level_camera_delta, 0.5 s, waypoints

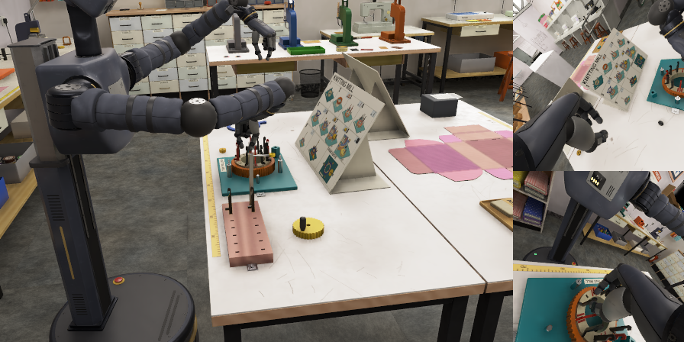R -50 516 1332, -8 100 2, -88 -8 48, 5, tips 15 32 125, 16 61 126, 6 43 74, -10 41 64, -22 40 58. L 18 311 1698, 0 100 0, -89 0 46, 5, tips 16 -32 124, 16 -61 125, 6 -44 74, -9 -40 65, -21 -39 59. Base. Camera 629, -1 41 91, 100 3 0

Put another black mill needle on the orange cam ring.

R465468422500530499499t500500500i500500500m500500500r500499502l501499501 L500500500500500500499t500500500i500500499m500500500r500500500l501500500 B500500500
